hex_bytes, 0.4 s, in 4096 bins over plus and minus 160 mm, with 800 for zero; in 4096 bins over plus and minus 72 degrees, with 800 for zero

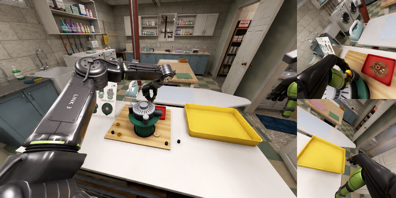R 469 215 289, 0 100 -1, 50 1 87, 96, tips 15 -12 123, 21 106 124, 4 106 125, -13 107 122, -28 104 102. L 12 344 531, -1 100 0, 71 1 -71, 17, tips 17 -31 124, 23 -64 125, 6 -61 125, -10 -43 56, -22 -42 51. Base. Camera 1424, 0 55 84, 100 0 0

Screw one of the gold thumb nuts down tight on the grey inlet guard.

80C8027FF80080080000080080080080080080080080080080080080080080080080280581E7FA803D15FAB800800800800800800800800800800800800800800800800800800
